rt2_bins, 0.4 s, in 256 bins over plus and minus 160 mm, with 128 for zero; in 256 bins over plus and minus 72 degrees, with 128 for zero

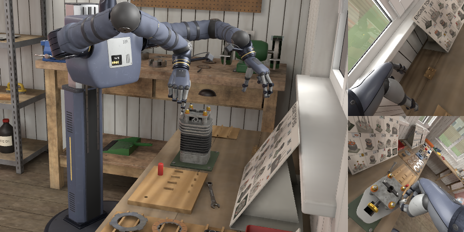R 457 -6 186, 0 0 -100, 60 -80 0, 6, tips 15 32 125, 15 62 126, 6 44 71, -10 40 64, -21 39 58. L 555 332 207, -1 0 -100, -100 4 1, 94, tips 15 8 124, 24 -101 125, 6 -101 125, -10 -41 66, -21 -39 60. Base. Camera 1395 -1182 608, -61 74 -29, 76 65 4

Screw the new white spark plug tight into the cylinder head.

0 128 128 128 128 128 208 241 128 128 128 128 128 128 128 128 130 128 128 129 128 128 129 128 128 128 128 128 128 6 128 128 128 128 128 128 128 128 128 128 128 128 128 128 128 128 128 128
